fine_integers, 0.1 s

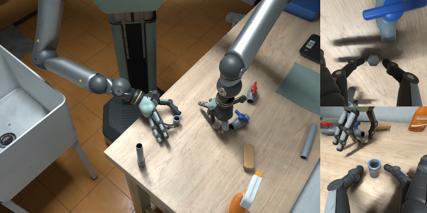R 501 138 33, 40 83 -39, 91 -42 5, 46, tips 0 -32 145, 23 101 131, 0 31 146, -23 102 129. L 538 295 28, 0 0 -100, 97 25 0, 40, tips 0 29 145, 23 -102 129, 0 -28 147, -23 -103 129. Camera 1068 32 940, -57 5 -82, 9 100 0
50080,13791,3300,-18608,-12354,-12755,4550,0,-3238,14510,2303,10075,13089,0,3082,14647,-2303,10246,12902,53765,29456,2841,-19219,-24819,28,3956,0,2942,14485,2303,-10226,12912,0,-2784,14660,-2303,-10310,12858

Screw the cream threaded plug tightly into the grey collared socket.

50281,14070,3079,-18627,-12340,-12759,4620,0,-3361,14465,2303,10310,12860,0,3169,14638,-2303,10267,12896,53771,29446,2426,-19222,-24832,12,3943,0,2934,14493,2303,-10234,12903,0,-2774,14666,-2303,-10357,12872
